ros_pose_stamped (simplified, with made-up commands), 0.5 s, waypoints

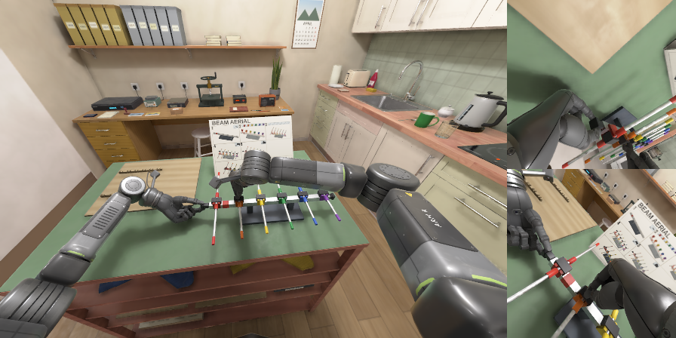R 514 -54 108, 1 0 -100, 97 24 1, 0, tips 8 53 120, 19 42 121, 6 46 64, -10 43 56, -22 42 51. L 530 85 67, -16 -99 0, 0 0 100, 6, tips 16 -32 124, 16 -62 125, 7 -45 63, -10 -43 56, -22 -42 51. Base. Head -12 36. Camera 91 -17 556, 77 -17 -61, -21 -98 1
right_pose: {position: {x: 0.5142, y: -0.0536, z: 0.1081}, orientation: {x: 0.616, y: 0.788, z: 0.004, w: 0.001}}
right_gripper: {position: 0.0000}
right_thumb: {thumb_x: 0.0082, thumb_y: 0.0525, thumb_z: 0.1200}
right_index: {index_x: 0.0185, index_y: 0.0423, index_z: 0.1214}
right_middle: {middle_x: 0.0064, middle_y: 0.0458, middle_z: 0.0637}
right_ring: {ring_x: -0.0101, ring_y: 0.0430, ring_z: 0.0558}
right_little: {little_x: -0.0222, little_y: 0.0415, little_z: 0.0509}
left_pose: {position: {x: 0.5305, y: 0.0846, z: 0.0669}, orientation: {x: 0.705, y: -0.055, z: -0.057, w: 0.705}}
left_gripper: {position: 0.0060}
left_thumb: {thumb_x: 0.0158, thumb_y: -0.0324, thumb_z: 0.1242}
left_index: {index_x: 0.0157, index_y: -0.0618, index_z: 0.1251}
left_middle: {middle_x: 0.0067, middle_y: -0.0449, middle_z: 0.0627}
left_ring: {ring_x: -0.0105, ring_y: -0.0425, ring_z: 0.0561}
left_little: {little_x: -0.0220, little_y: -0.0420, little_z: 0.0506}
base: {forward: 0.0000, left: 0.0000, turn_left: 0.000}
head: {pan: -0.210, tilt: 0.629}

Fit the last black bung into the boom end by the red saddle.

right_pose: {position: {x: 0.5140, y: -0.0559, z: 0.1015}, orientation: {x: 0.617, y: 0.787, z: -0.001, w: 0.000}}
right_thumb: {thumb_x: 0.0166, thumb_y: 0.0602, thumb_z: 0.1168}
right_index: {index_x: 0.0191, index_y: 0.0366, index_z: 0.1186}
right_middle: {middle_x: 0.0066, middle_y: 0.0452, middle_z: 0.0628}
right_ring: {ring_x: -0.0098, ring_y: 0.0426, ring_z: 0.0562}
right_little: {little_x: -0.0215, little_y: 0.0415, little_z: 0.0515}
left_pose: {position: {x: 0.5299, y: 0.0768, z: 0.0665}, orientation: {x: 0.705, y: -0.055, z: -0.057, w: 0.705}}
left_gripper: {position: 0.0000}
left_thumb: {thumb_x: 0.0177, thumb_y: -0.0492, thumb_z: 0.1184}
left_index: {index_x: 0.0183, index_y: -0.0449, index_z: 0.1192}
left_middle: {middle_x: 0.0067, middle_y: -0.0449, middle_z: 0.0626}
left_ring: {ring_x: -0.0107, ring_y: -0.0428, ring_z: 0.0561}
left_little: {little_x: -0.0216, little_y: -0.0421, little_z: 0.0504}
